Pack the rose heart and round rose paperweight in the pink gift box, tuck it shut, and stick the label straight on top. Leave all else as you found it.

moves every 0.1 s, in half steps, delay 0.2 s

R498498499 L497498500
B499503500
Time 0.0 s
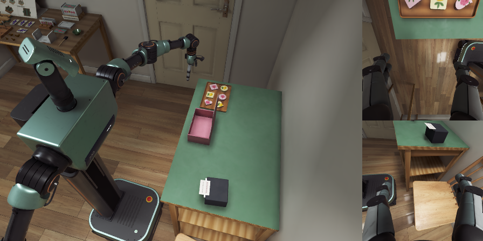C553 R448789282555554564583475450126t500425646i512574647m488574647e350725273 L510777564500600500468500405126t500575645i512426647m488426647e450700515

B497512499
L497498500 B494525497
R497496508 B490538496
B487549495
B486556495
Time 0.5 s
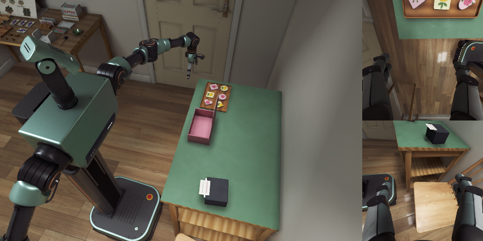C553 R448789287555553564583475450126t500425646i512574647m488574647e350725278 L511776569500600501467501405126t500575645i512426647m488426647e451700519

B485562494
B484564493
B483565493
B484563494
B486557495
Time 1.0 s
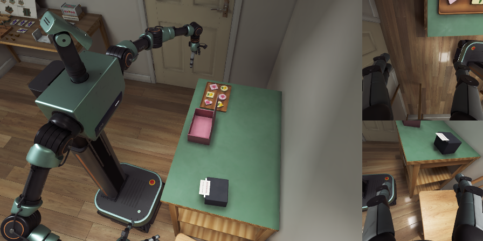C553 R449789318556554563582475448126t500425646i512574647m488574647e350725308 L517777599500600500465500406126t500575645i512426647m488426647e456700548

B488550495
B490538496
B493528497
B496515498
hold
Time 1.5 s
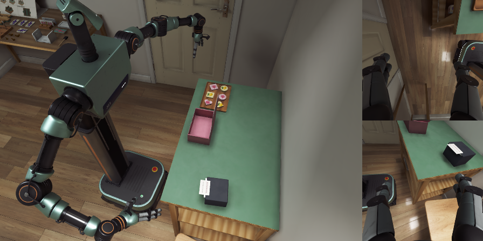C553 R450788345557554561581475447126t500425646i512574647m488574647e351725338 L523778624499600500464499407126t500575645i512426647m488426647e462700575

hold
hold
hold
hold
hold
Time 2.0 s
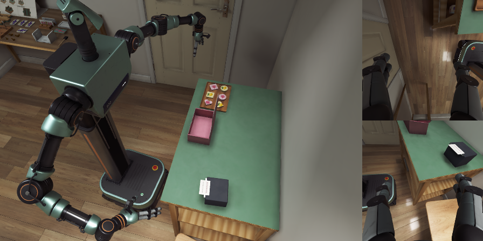C553 R450789345558554562581475446126t500425646i512574647m488574647e351725342 L524777625500600500464500407126t500575645i512426647m488426647e462700578

hold
hold
hold
hold
Rt500504500i500496500m500496500 L520508475507516500500t500496500i500504500m500504500
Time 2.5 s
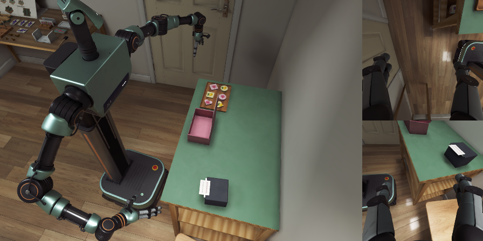C553 R450788346558554561581475447126t500425646i512574647m488574647e351725342 L524777625500600500464500407126t500575645i512426647m488426647e462700578

Rt500512500i500488500m500488500 L541518448514530498500t500488500i500512500m500512500
L554526423516540494500t500488500i500512500m500512500
Rt500510499i500490499m500490499 L553526410516544494500t500490500i500511500m500511500
Rt500507499i500490499m500490499 L547524401515542493500t500493500i500511500m500511500
Rt500506500i500489500m500489500 L540522398513540492500t500494500i500511500m500511500
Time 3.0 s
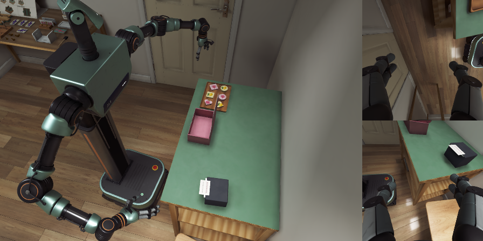C553 R450788346558554561581475447109t500436646i512562647m488562647e351725342 L533781614503600509444509417109t500564646i512438647m488438647e461701579

Rt500506500i500488500m500488500 L530522394509538491500t500495500i500511500m500511500
Rt500506500i500487500m500487500 L523518394507534490500t500494500i500511500m500511500
Rt500507500i500488500m500488500 L515514391506532492500t500493500i500511500m500511500
Rt500508500i500488500m500488500 L508512391504528491500t500492500i500511500m500511500
Rt500509500i500488500m500488500 L502510389502526490500t500491500i500505500m500505500
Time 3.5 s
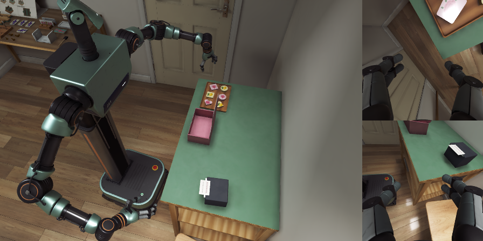C553 R450789346558554561581475447082t500446645i512545646m488545646e351724342 L542787587514598517421521442084t500554646i512454647m488454647e458707578

Rt500509500i500488500m500488500 L495508386502524490500t500491500i500505500m500505500
Rt500509500i500488500m500488500 L489506387501522491500t500491500i500504500m500504500
Rt500509500i500489500m500489500 L485504392500518493500t500491500
Rt500512500i500495500m500495500 L482502390499516492500t500499499i500504499m500504499
Rt500512500i500496500m500496500 L478502389496514492500t500492498i500509498m500509498
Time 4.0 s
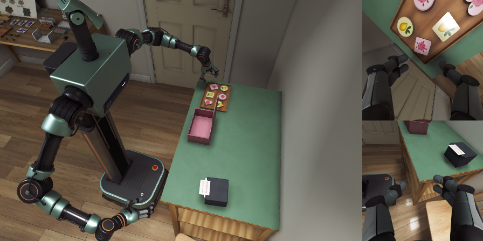C553 R450789346558554561581475447052t500459646i512528647m488528647e351724342 L542790558525595515413529461061t500541646i512463647m488463647e454716575

Rt500512500 L478500392495514494500t500497500i500502500m500502500
Rt500502499i500497499m500497499 L479498395493514495500t500491499i500504500m500504500
Rt500509498i500491498m500491498 L482496407493512495500t500501501i500496501m500496501
Rt500502500i500499500m500499500 L486496426492510497500
Rt500509498i500496499m500496499 L493496458
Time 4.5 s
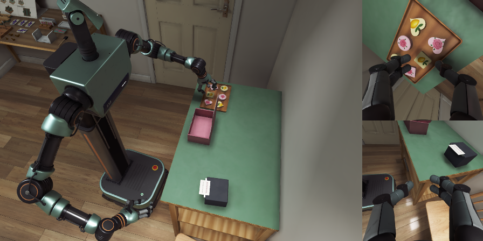C553 R450789346558554561581475447033t500472645i512522646m488522646e351724342 L537790530533594508410534472047t500533645i512469646m488469646e449732565

Rt500501501i500504501m500504501
hold
hold
hold
L497498500
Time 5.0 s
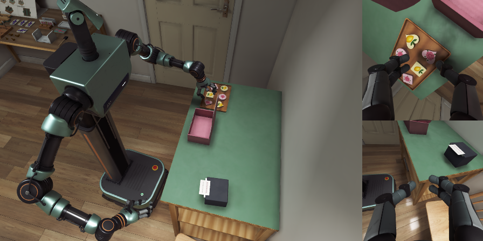C553 R450789346558554562581475447027t500477645i512521646m488521646e351724342 L536790522534594504410534474054t500536646i512465647m488465647e447738559

R497498500
R496496502
hold
hold
hold
L505522503494502513500
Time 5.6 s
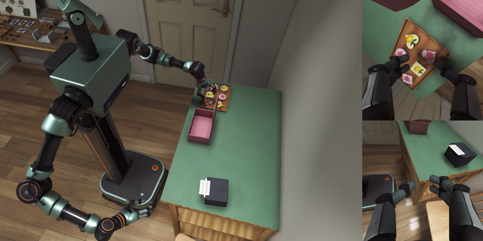C553 R449788346558554562581475447028t500477645i512522646m488522646e350724342 L536790522534594504410533474054t500536646i512465647m488465647e447738559

L510544507488502528500
L513558509486502537500
L511562508486502537500
L507556505489502526500
L502544501492500514500
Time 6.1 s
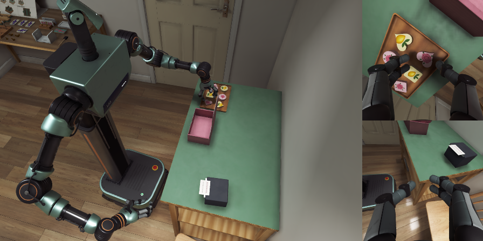C553 R449788346558554561581475447028t500477645i512522646m488522646e350724342 L537799523514599497405513473054t500536646i512465647m488465647e453740554

L499536502
L496530502500500500500
L497516500
hold
L500500500
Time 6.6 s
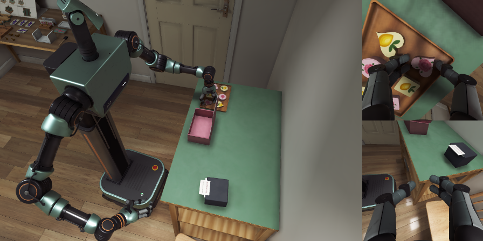C553 R449788346558554562581475447028t500477645i512522646m488522646e350724341 L538810524505600492404502473054t500536646i512465647m488465647e458743546

hold
Lt500495500i500504500m500504500
Lt500488500i500512500m500512500
Lt500494500i500504500m500504500
Lt500495498i500504499m500504499
Lt500491497i500505498m500506498
Lt500487497i500509498m500510498
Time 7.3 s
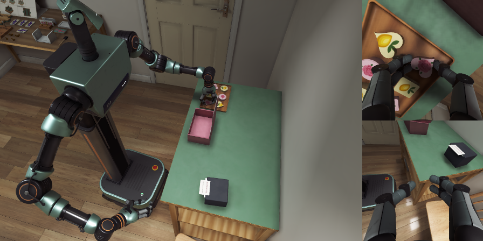C553 R449788346558554562581475446028t500477645i512522646m488522646e350724342 L538810523504600492404502473042t500531646i512472647m488471647e458743545

L499496502
L499484502i500509498m500510498
L497466500t500489497
L492444487502498494500
L485428472502494487500
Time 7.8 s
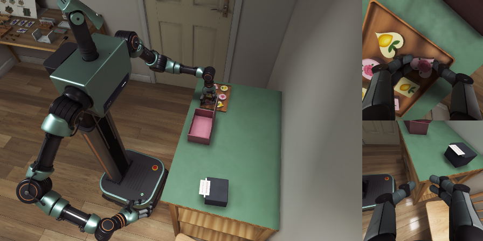C553 R449788346558554562581475446028t500477645i512522646m488522646e350724342 L538809523505600492404503473039t500529645i512473646m488472646e458743546

L477426449501490478500
L469428429500486473500
L466438413498484472500
L466448405497482473500
L469464402492482480500
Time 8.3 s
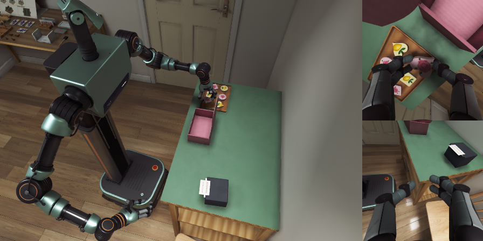C553 R449788346558554562581475447028t500477645i512522646m488522646e350724341 L534793514519598494407516467039t500529645i512473646m488472646e451743551

L468476399486484488500
L471490399483486500500
L472498397480488508500
L472506397477490516500
L471512402475492522500
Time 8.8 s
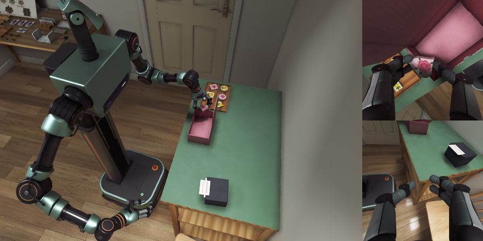C553 R449788346558554562581475446028t500477645i512522646m488522646e350724341 L526784488534593490416526452039t500529645i512473646m488472646e440755529

L476514412476494520500
L480514435481496516500
L488508465489498509500
L494502488495500504500
hold
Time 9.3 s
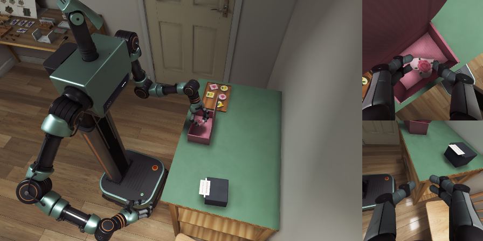C553 R449788346558554562581475446028t500477645i512522646m488522646e350724342 L520787464521594474418503443039t500529645i512473646m488472646e438758507

hold
hold
hold
L499498504
L498498506
hold
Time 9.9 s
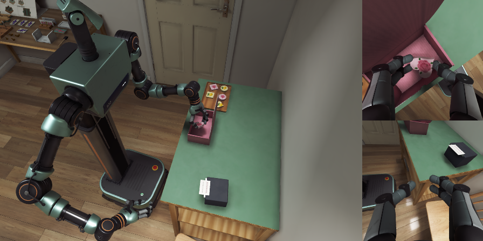C553 R449788346558554562581475447028t500477645i512522646m488522646e350724342 L519788462519594472418500443039t500529645i512473646m488472646e438758506

hold
hold
L502524501513500506500
L506550499526500516500
L507564493531500519500
L505564493528500515500
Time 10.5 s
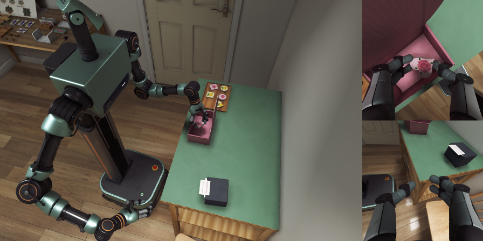C553 R449788346558554562581475447028t500477645i512522646m488522646e350724342 L519789462518595475418501443039t500529645i512473646m488472646e438758505

L502564497519500508500
L501560498508500503500
L500544503
L499532502
L499516502
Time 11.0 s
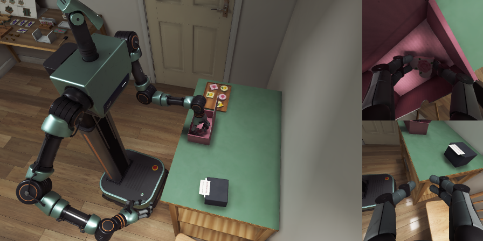C553 R449788346558554562581475446028t500477645i512522646m488522646e350724341 L520806461507600494418503443039t500529645i512473646m488472646e443756494

L499506502
hold
hold
Lt500492498i500506499m500508498
Lt500497500i500502500m500503500
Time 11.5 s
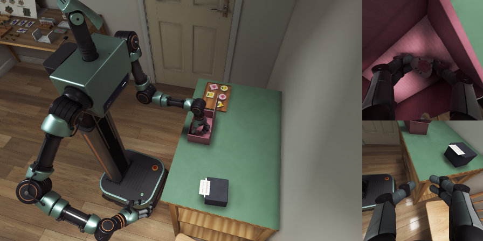C553 R449788346558554562581475446028t500477645i512522646m488522646e350724341 L520811461507600494418503443039t500529645i512473646m488472646e442756495

L499498502t500501500i500499500m500499500
Lt500502500i500498500m500498500
Lt500503500i500497500m500497500
R499498502 Lt500503500i500497500m500497500
Lt500503500
hold
L500496503
L500474503
L499448504498500499500i500499500
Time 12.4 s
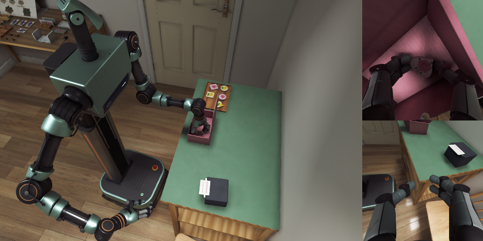C553 R449788346558554562581475447028t500477645i512522646m488522646e350724342 L520811461507600494418503443048t500533645i512469646m488468647e442756494

L495426507489500495500
L494414513479498488500i500499500
L499416533473492479500i500499500
L505426555472484473500
L515454579486474475500
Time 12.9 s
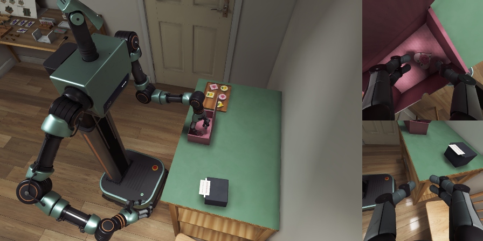C553 R449789346558554562581475446028t500477645i512522646m488522646e350724342 L520797462511599487418502442049t500534645i512468646m488468647e441757497

L525476596498464482500
L534492605502458487500
L537496604501456491500
L536500609498456496500
L535502607494456498500
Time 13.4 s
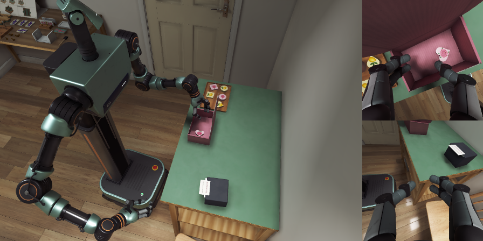C553 R449788346558554562581475447028t500477645i512522646m488522646e351724342 L525786481534593483436510424049t500534645i512467646m488468647e438756525

L539506608493456500500
L541506605492458501500
L546506601489458502500
L553506596488456504500
L563508591489452505500
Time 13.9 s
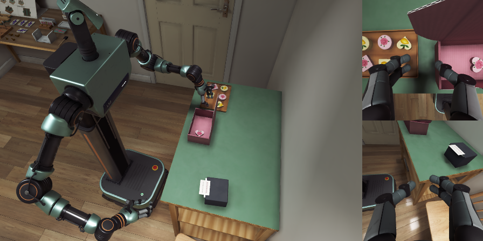C553 R449788346558554562581475447028t500477645i512522646m488522646e351724342 L536787509540592494470507405049t500534645i512467646m488468647e445743553

L572506578494452505500
L571506559498456506500
L563504539501462508500
L536502518502478504500
hold
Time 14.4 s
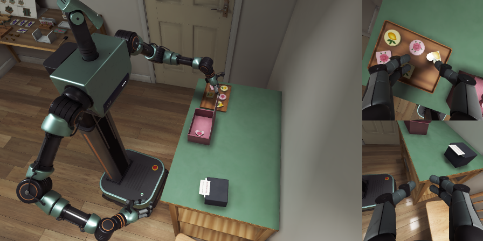C553 R449788346558554561581475446028t500477645i512522646m488522646e351724342 L553789531536593503511499401049t500534645i512467646m488468647e457737556

hold
hold
L499498502500500500500
hold
L503512500t500507500i500493500m500493500
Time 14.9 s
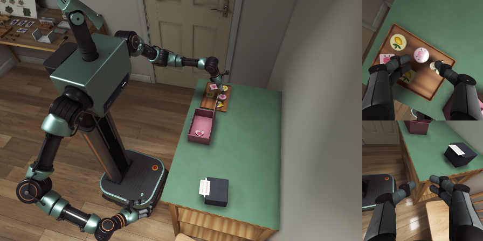C553 R449788346558554562581475447028t500477645i512522646m488522646e350724341 L558790533534594507520500402049t500534645i512467646m488468647e462738551

L508534503502500501500
L513552506504500501500t500506500m500494500
L515558506i500497500m500497500
L512554504
L505544503
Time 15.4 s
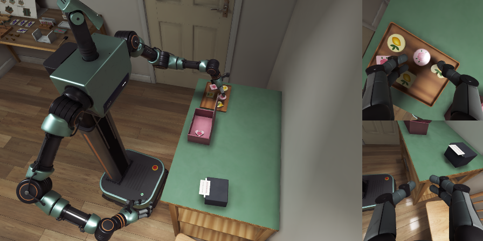C553 R449788346558554562581475446028t500477645i512522646m488522646e350724342 L560796534533594508521501402061t500540645i512462646m488462647e463740547

L500536503
L499532502
L499524502
hold
hold
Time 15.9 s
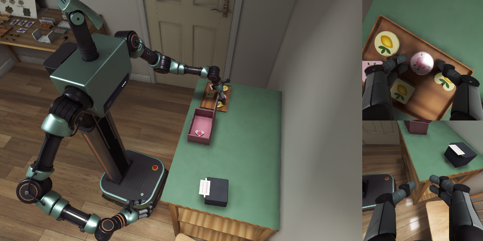C553 R449788346558554562581475447028t500477645i512522646m488522646e350724342 L562808534533594509520502402063t500541645i512460646m488461647e464742541

hold
Lt500492500i500508500m500508500
Lt500488500i500512500m500512500
Lt500488500i500512500m500512500
L497500500500500500500t500498500i500502500m500502500
Lt500495499i500503499m500504499
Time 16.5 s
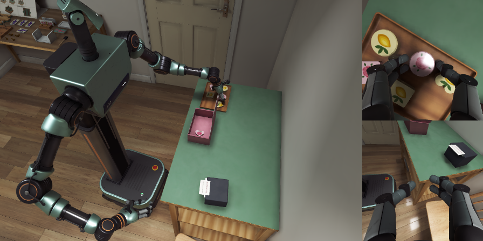C553 R449788346558554562581475447028t500477645i512522646m488522646e350724342 L562809534533594509520502402052t500535645i512466647m488465647e464743540

Lt500490497i500507498m500507498
Lt500488497i500509498m500509498
Lt500488497i500510498m500510498
L499490502
L500474500
L490454498
L468440490498504499500
